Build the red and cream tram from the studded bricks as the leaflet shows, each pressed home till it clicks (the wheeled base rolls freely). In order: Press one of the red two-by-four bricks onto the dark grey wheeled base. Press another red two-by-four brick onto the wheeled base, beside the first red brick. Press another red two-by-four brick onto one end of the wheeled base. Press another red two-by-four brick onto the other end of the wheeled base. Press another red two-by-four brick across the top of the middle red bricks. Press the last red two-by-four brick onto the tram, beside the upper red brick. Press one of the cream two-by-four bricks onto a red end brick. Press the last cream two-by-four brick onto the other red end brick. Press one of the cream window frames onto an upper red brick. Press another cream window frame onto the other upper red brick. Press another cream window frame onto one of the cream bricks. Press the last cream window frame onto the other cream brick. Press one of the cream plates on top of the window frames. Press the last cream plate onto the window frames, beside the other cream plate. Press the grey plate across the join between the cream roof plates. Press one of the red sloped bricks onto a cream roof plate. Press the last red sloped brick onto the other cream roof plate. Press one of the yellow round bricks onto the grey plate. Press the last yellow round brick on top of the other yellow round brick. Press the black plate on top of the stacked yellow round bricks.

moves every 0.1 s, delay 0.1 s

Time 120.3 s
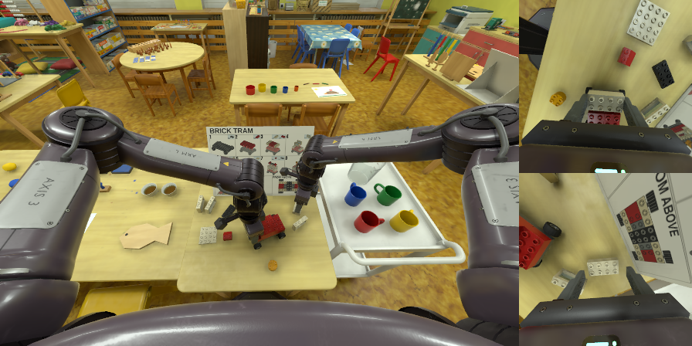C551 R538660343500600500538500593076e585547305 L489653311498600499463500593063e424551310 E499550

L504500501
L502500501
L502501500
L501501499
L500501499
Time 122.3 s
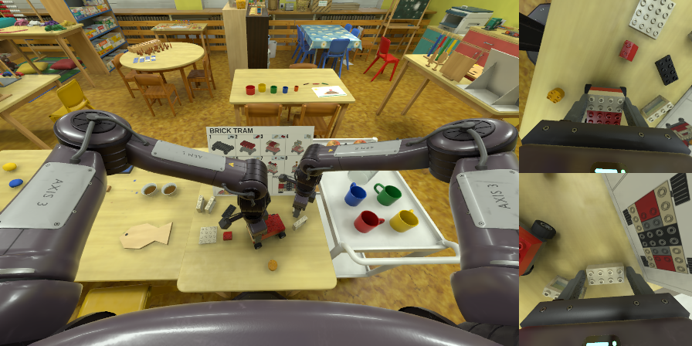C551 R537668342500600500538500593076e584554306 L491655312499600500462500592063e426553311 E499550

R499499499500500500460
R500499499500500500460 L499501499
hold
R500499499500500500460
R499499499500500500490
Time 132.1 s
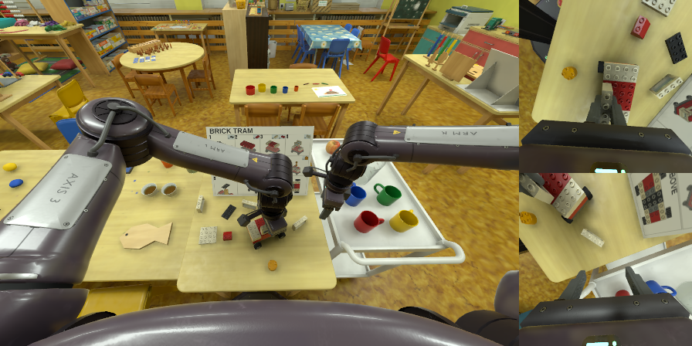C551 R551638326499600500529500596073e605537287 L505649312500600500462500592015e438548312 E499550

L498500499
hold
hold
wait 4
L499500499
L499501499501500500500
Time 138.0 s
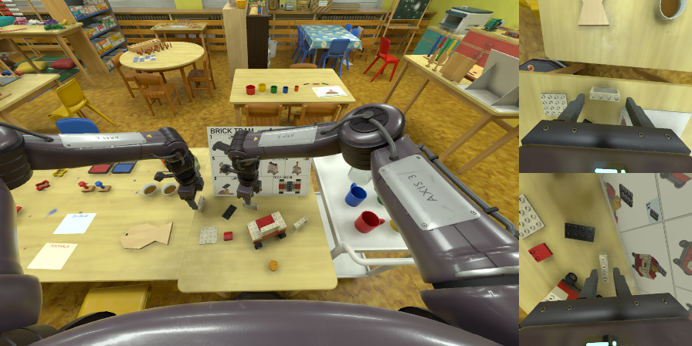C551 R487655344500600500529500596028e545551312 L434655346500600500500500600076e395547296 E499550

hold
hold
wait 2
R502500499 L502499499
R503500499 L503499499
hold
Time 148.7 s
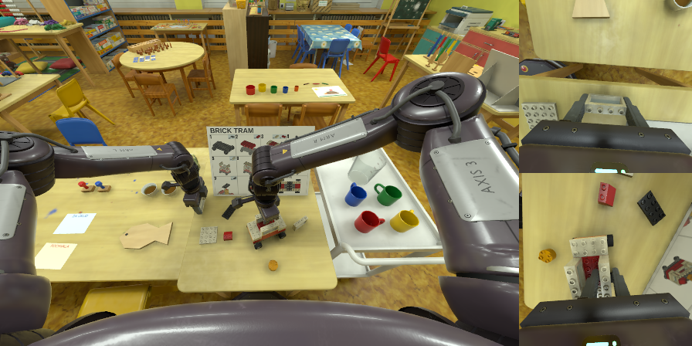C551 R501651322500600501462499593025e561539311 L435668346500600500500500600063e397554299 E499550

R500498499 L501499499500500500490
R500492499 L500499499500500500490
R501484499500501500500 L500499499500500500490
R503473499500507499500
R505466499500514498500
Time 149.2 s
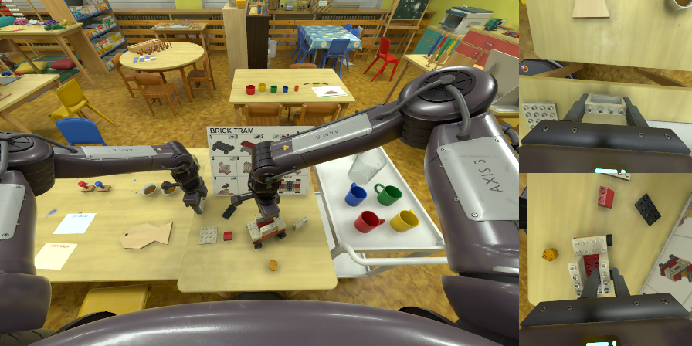C551 R501646322500600501465499593025e562537310 L435668346500600500500500600063e397554298 E499550

R507473499501522497500 L501499499
R508486499500530496500
R509495499499533496500
R509499498499533495500
R509500498498533495500e497504502
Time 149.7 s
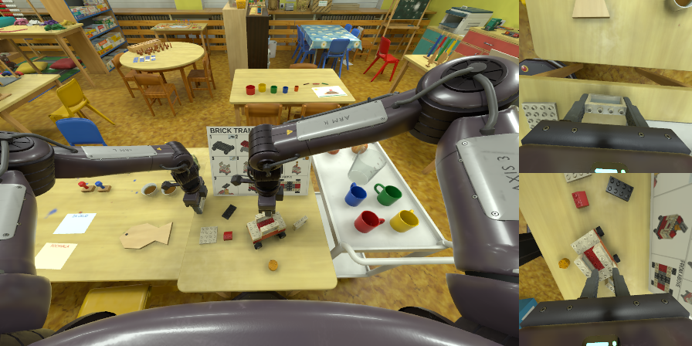C551 R505636322507600498515500599025e565534309 L435668346500600500500500600063e397554299 E499550

R509500497497533496500e497497500
R509500497497533497500e499499500
R508499497497533497500e503505501 L501498499
R508499497497533497500e502502500 L503494498
R507500498497532497500e503500499 L507490495500499501500
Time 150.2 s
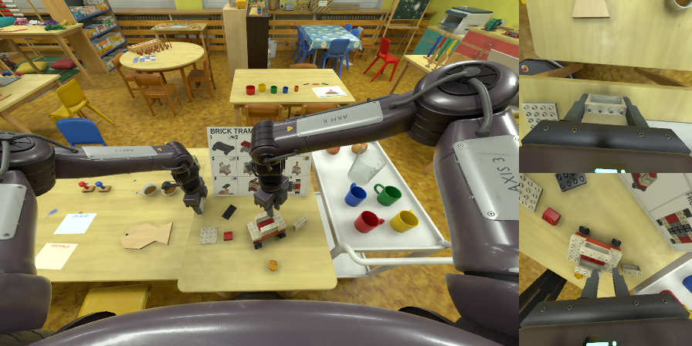C551 R509636321510599487571502570025e565535309 L435668346500600500500500600063e397554299 E499550

R507499497496532497500 L517486489500496501500
R507499497496532497500 L527483483500494500500e505493503
R507500498496532498500e512506499 L535482479500493500500e507493505
R506500497496532499500e513503497 L539483476500493500500e509496507
R506500498496532499500e517507497 L540483474500492500500e513498507
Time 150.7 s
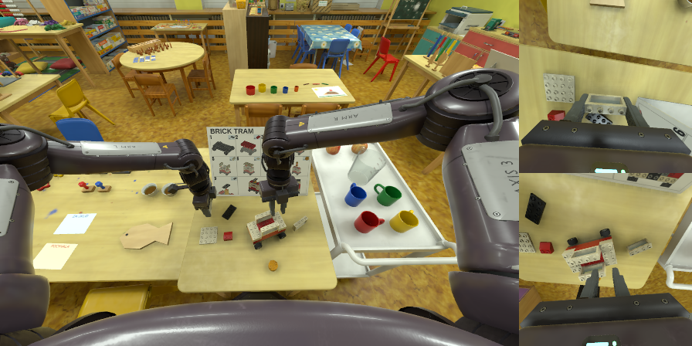C551 R512636320501597474600501509025e572537308 L450659336500600500489500599063e398550300 E499550

R505500498496531499500 L540482475500492500500e515497509
R505501498496531500500 L541483475499492500500e519498511
R504502498496530501500 L541483475499492500500e522497512
R503502499496530502500 L541483474500492500500
R501503499497530502500 L540484475500492500500
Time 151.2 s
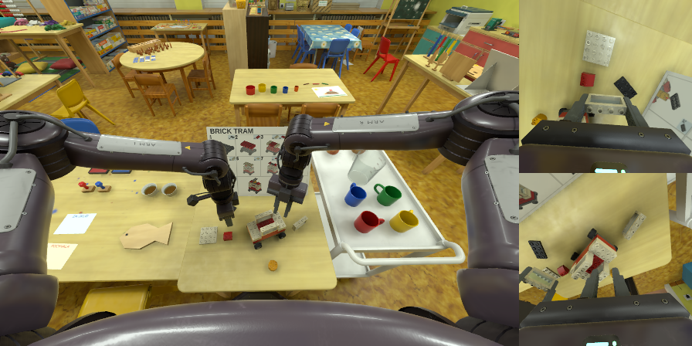C551 R514637320485594470590500456025e582543305 L470650324500600500475500597063e406549304 E499550

R500503500497529502500 L536486476500492500500
R499504500497529503500 L532488478500493500500
R498507500498527503500 L526496483500495500500
R498509501498525503500 L520504488500496500500
R498514501498520502500 L510508493
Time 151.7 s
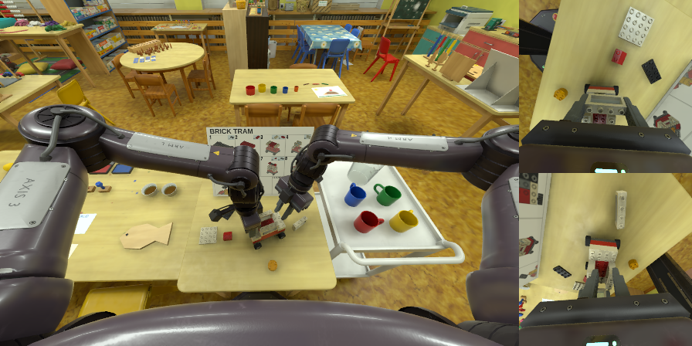C551 R514641321465591480550500413025e598553297 L489646312499600500463499593063e421550310 E499550

R498518500499514501500 L502508497
R498517500500507501500 L499505499500500499500
R498512499
R499506499500501500500
hold
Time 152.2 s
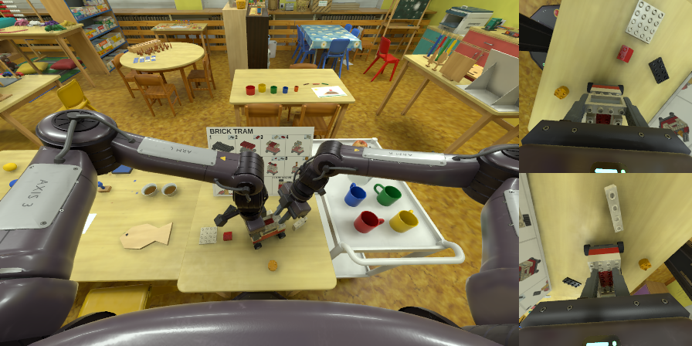C551 R513649321461591484537500407025e599559295 L490648312500600500462500593063e422552310 E499550

hold
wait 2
R499499499 L498500499
R498499499
hold
hold
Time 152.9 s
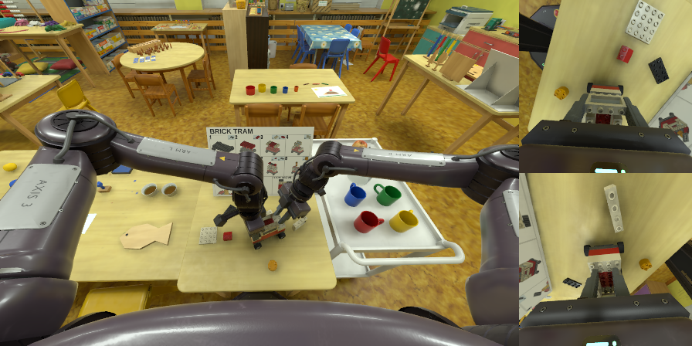C551 R513649321461591484537500407025e599559295 L489648312500600500462500593063e421552310 E499550

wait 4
R500502499 L499501499
R500505500 L498502499
R500504500
L499501499
L500502499
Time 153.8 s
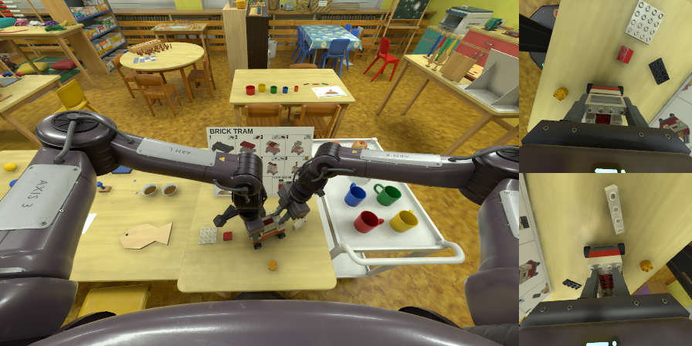C551 R513650321461591484537499407025e599559296 L489649312500600500462500593063e421552310 E499550

L500503499
L499505499
L499507499e500501501
L498510499
L499510499
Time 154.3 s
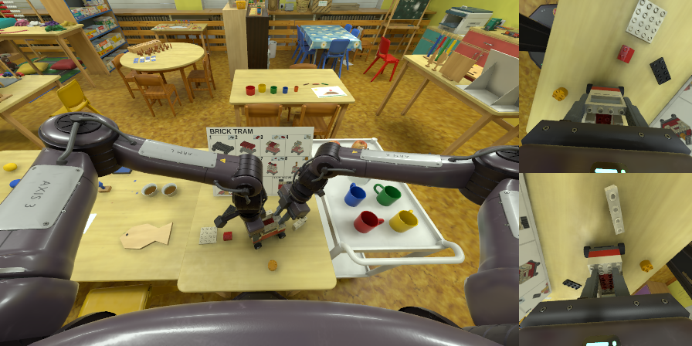C550 R513651321461591484537500407025e599560296 L489651312500600500462500593063e422553310 E499550

hold
hold
R499497500 L497505498
R499494500 L497501498
L498500498
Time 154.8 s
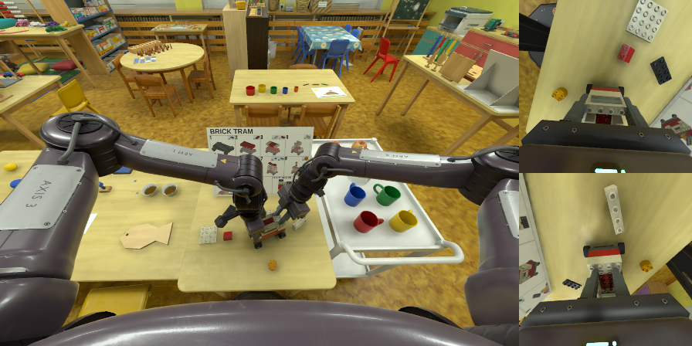C550 R513650322461591484537500407025e599560296 L489651312500600500462500593063e422553311 E499550

hold
hold
hold
R500499499500499500540 L500500499500500499510
R500499499500499500540
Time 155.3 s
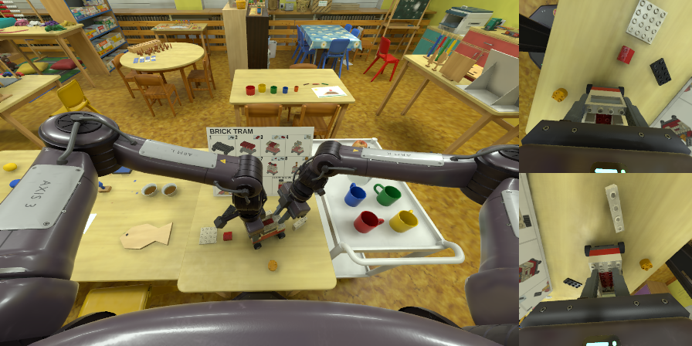C551 R513649321461591484537500407025e599559296 L489651312500600500462500593063e422553310 E499550

R499499499500500500540
R499500499500500500540
R500500499500500500540 L499500499
R500500498500500500537
R499499498
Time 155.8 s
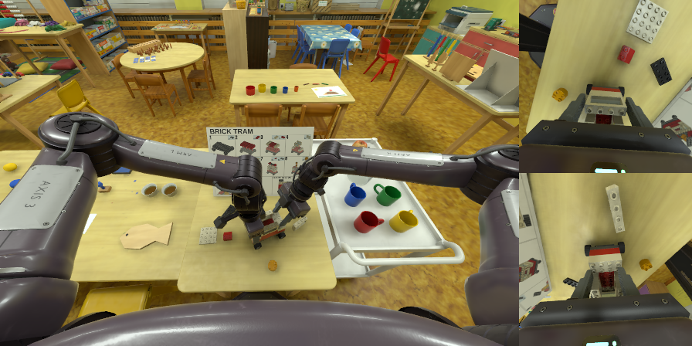C551 R513649321461590484538500407053e599559296 L489651312501600500462500593073e421553310 E499550

R499499499
hold
hold
R500499499 L500498499
R501494499501502499500 L500493499
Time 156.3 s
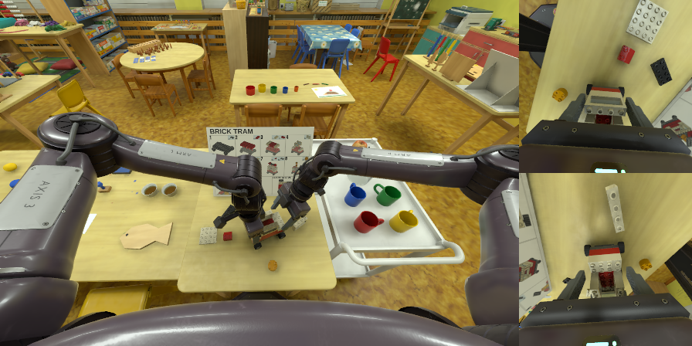C551 R513649321461590483538500407075e599559296 L489651312501600500462500593073e421553310 E499550

R502490500501505498500 L500487499501500499500
R505490501500511496500 L500481499503500495500
R508492501500517494500 L500478500504500490500
R511495502501522493500 L500480500505500486500
R513498502501525492500 L501485500506500484500
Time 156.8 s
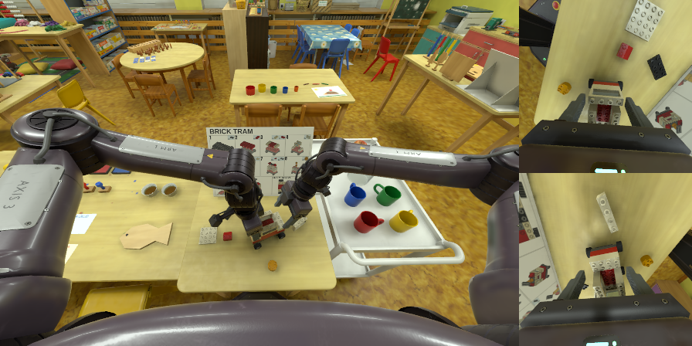C551 R515645322464593490522498402075e601557293 L489643312509600504462500593073e414550308 E499550

R514501502500526491500 L502488500507500483500e458505478
R515503502499526491500 L502490500507500483500e461506476
R515504502498527491500e496498504 L501491500507500484500
R515506501497527491500e494498506 L501492500506500486500
R516509500497527492500e493501506 L501494499505500488500
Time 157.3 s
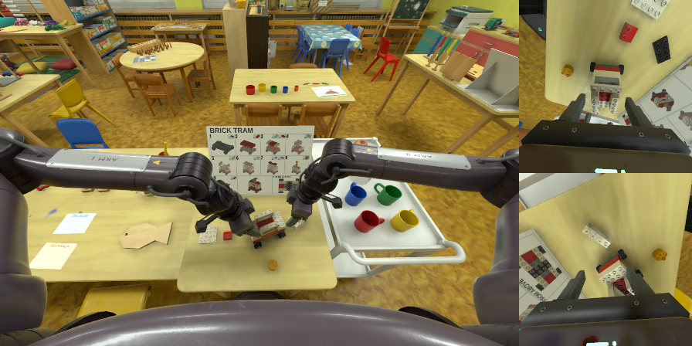C551 R525646324481598505467498406075e603557293 L491636313541589517462500593073e389553293 E499550

R516511499496527492500 L500495499504500491500
R515511500496526492500 L500496500503500494500
R513511499496524493500 L501498500501500496500
R511510498496519495500 L501499499500500498500
R509509499497515496500
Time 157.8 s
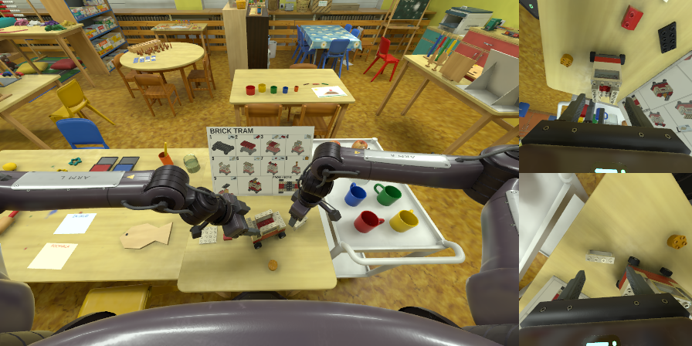C550 R532652324496600503429499430075e600559296 L491634313552582521462500593073e383556287 E499550

R506508499498510497500
R503506499499505499500
R501503499
L500500499
hold
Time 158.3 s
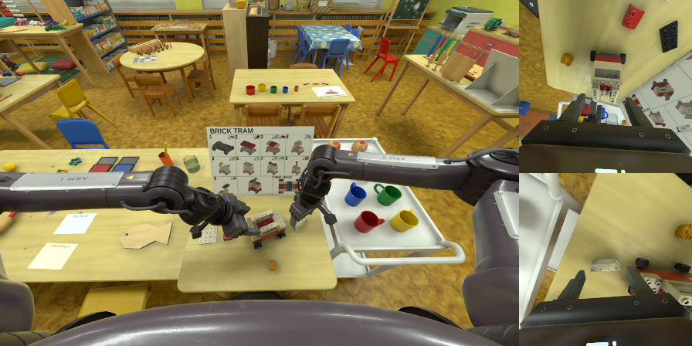C551 R535656324500600500418500443075e598561296 L491634313553582521462500593073e383556287 E499550

hold
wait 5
R501507499
R502516498
R501522498 L501500499
R500524499e494509503
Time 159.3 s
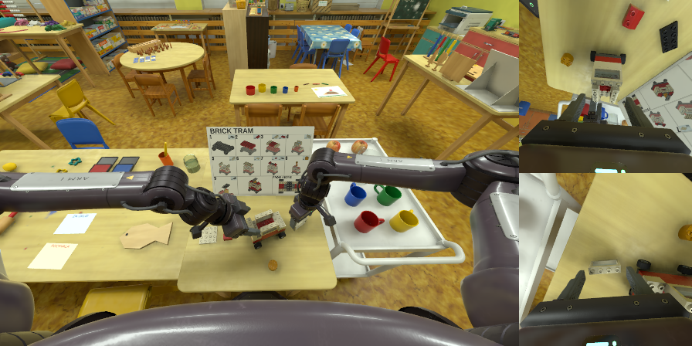C551 R536659324500600500418500443075e598563296 L491634313553582521462500593073e383556287 E499550

R500519499
R500512499
R500505499
R501501499
hold
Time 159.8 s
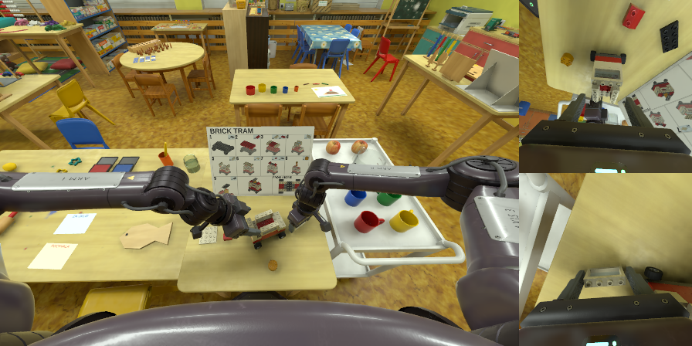C551 R535668324500600500418500443075e596567297 L491634313553582521462500593073e383556287 E499550

hold
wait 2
R500499499500501500460 L500499499500500500460
R500499499500501500460 L500499499500500500460
R500499499500500500460 L500499499501500500460
hold
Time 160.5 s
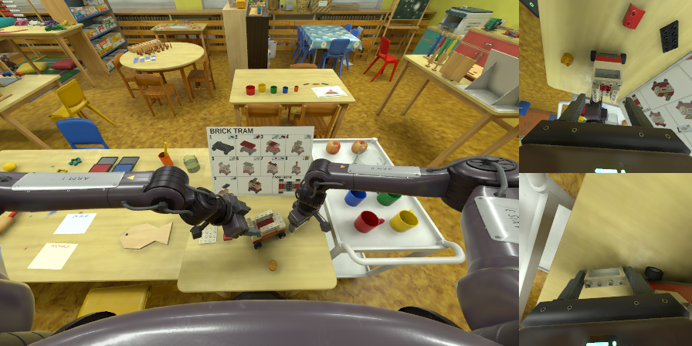C551 R536668324500600500418500443070e596567297 L491634313553582521462500593073e383556287 E499550

R500500499500500500460
R500500499500500500490 L500500499500500500460
R500500499500500500490 L500500499500500500464
R500500499500500500490
hold
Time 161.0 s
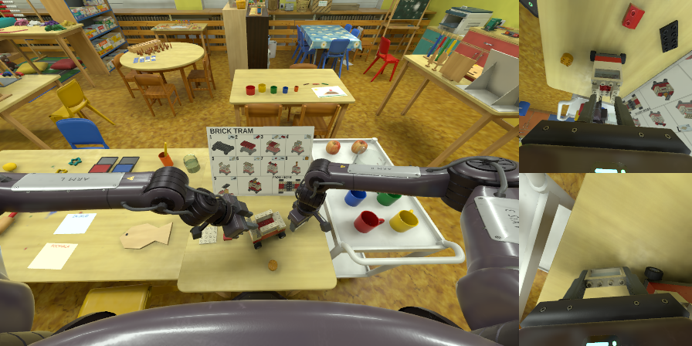C550 R536668324500600500418500443063e596567297 L491634313553582522462500593033e383556287 E499550

hold
hold
hold
R500496499500498500500 L500500499
R499491499500496500500 L500502499499500502500
R496484499500490500500 L500504499498500505500
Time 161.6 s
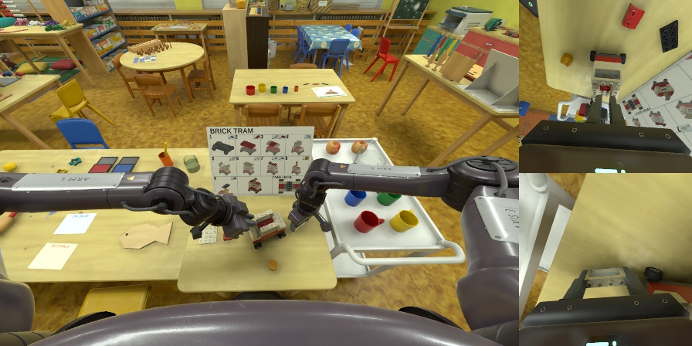C551 R536667323500600500419500441063e596566297 L491634313552582522462500593013e384556288 E499550

R492477499500481500500 L501506500497500507500
R490473499500474500500 L501508499497500508500
R488472499500470500500e493483507 L500508499497500507500
R487473498500468500500e491479508 L500506498498500505500
R486473498500467500500 L500503499499500504500
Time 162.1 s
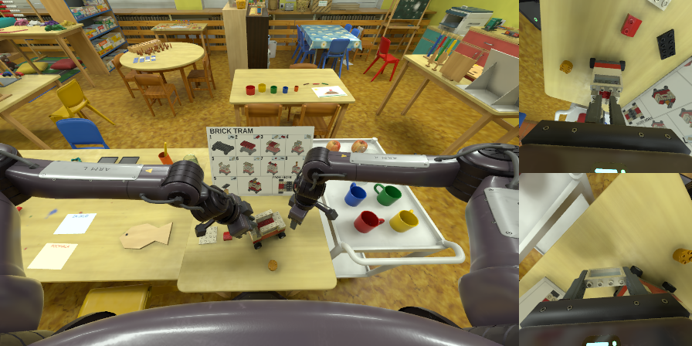C551 R531655323500600500447500415063e595560299 L491638313542589517462500593013e390554294 E499550

R485475498500467499500e486475509 L499501499
R483479497500467500500e483473509 L500500499
R480484497500468500500e480473509
R478492497500470500500e477482510
R481501498500475500500e479494509
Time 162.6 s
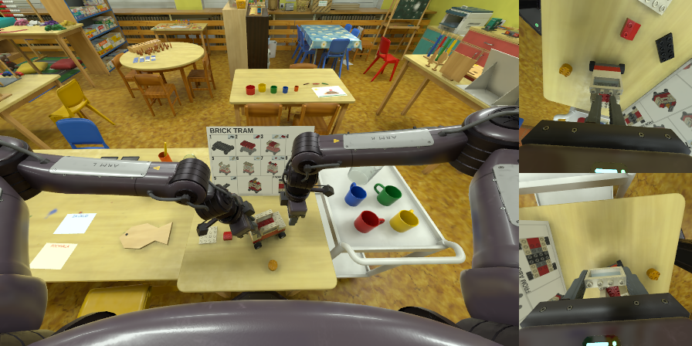C551 R522643323500600500508500400063e587545304 L492639313539590516462500593013e393554296 E499550

R484509498500482500500
R490512498500489500500
R496511499
R500508499501499501500
hold
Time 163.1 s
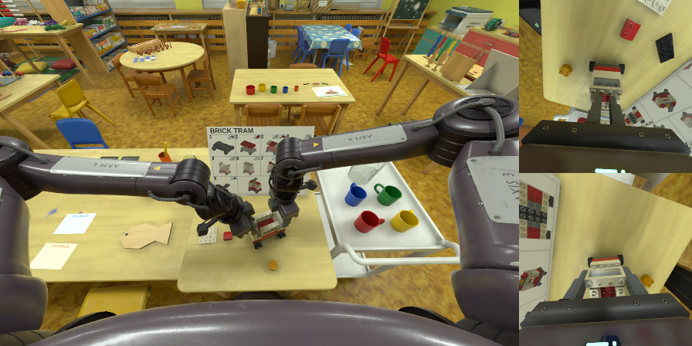C551 R515647322501600499537499407063e579545307 L492639313539590516462500593013e393554296 E499550

hold
hold
hold
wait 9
R501501499500500499500 L500502499
R502502499 L500505498
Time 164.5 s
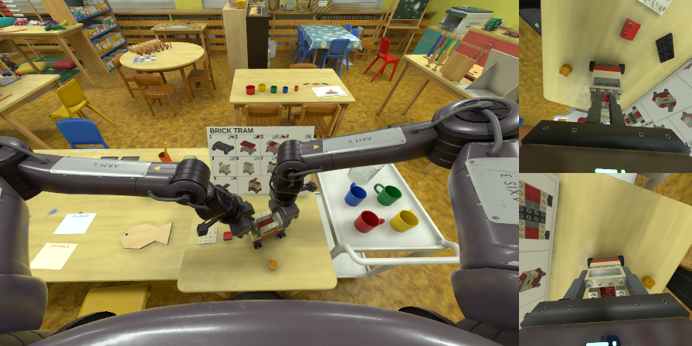C551 R515648322500600500537500407063e579546307 L492639313539590516462500593013e393554296 E499550

R501502499 L500503498499500500500
R501501500 L500500499
R501501499
R500502499
R500505499
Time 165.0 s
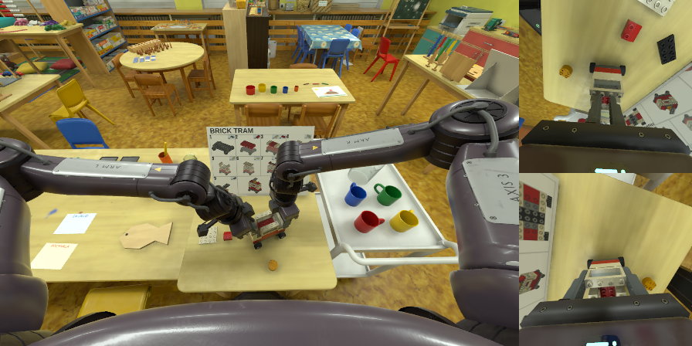C551 R515649322501600500537500407063e579547307 L491640312539591516462501593013e393555296 E499550

R500508499
R501510499
R501511499
hold
hold
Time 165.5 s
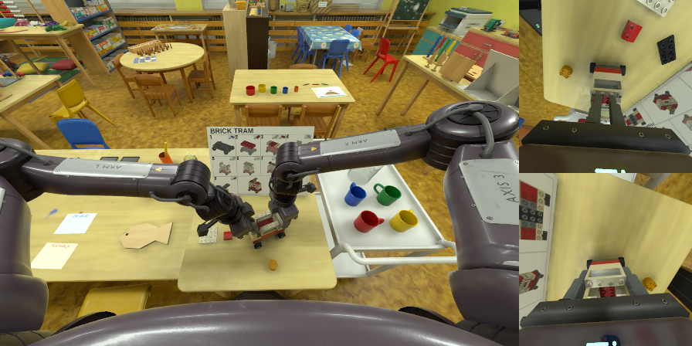C550 R515651323501600500538500407063e578548309 L491640313539591516462500593013e393555297 E499550

R502507500 L501497500
R502502499 L501495500
L500496500
R501501499
L500498499
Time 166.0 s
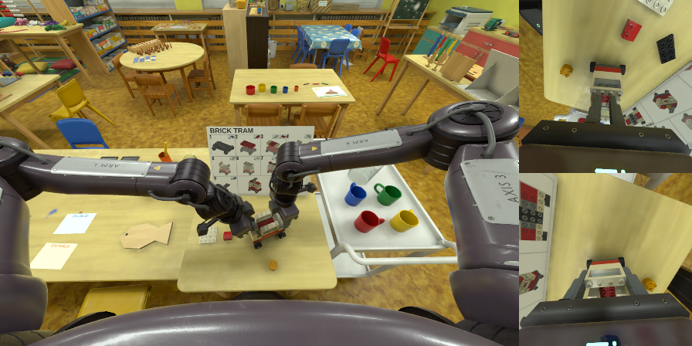C551 R515650322501600500537499407063e579547308 L491639313539591515462501593013e393554296 E499550

hold
hold
hold
R500501499500500500513 L501500499500500500540
L500500499500500500540
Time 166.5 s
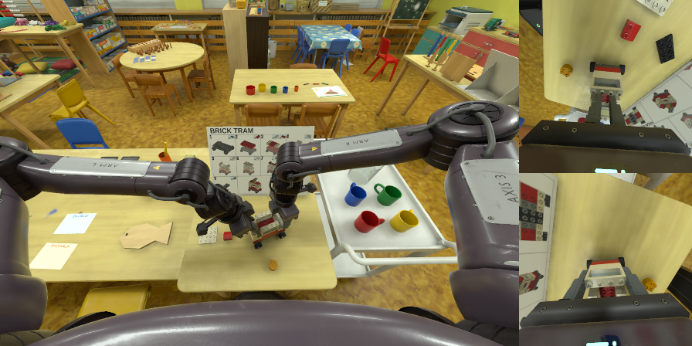C551 R515650322501600500537500407063e579547308 L491639313539591516462501593013e393554296 E499550

L500499499501500501540
L500499499501500501540
L501500499500500500540
L501500499500500500536
L500499499500500500500
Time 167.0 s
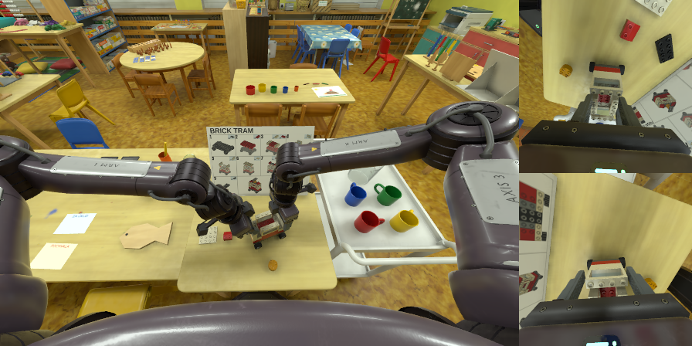C551 R515651322501600500537499407076e578548308 L491639312539591516462500593053e393554296 E499550

hold
hold
hold
R501496499 L497500499500501500500
R502488500 L492500499499502502500
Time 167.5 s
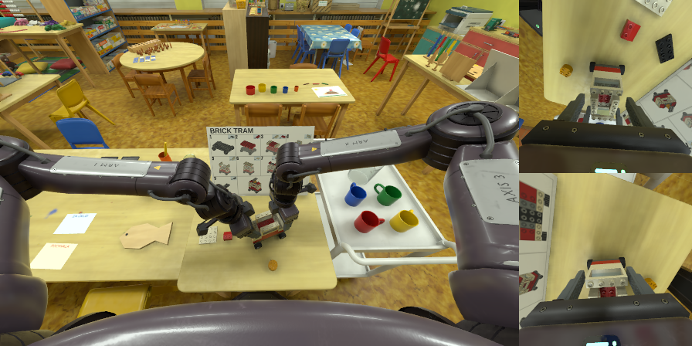C551 R515651322501600500537499407076e579548308 L491639312539591516462500593076e393554296 E499550

R510484503 L483500499498503505500
R525484509500500499500 L472500500498505507500
R538489515e525489487 L463503500497507509500e489490489
R546498518e528494484 L456506500497509512500e490489491
R551505518501500499500e528500483 L453510501497509513500e493493493
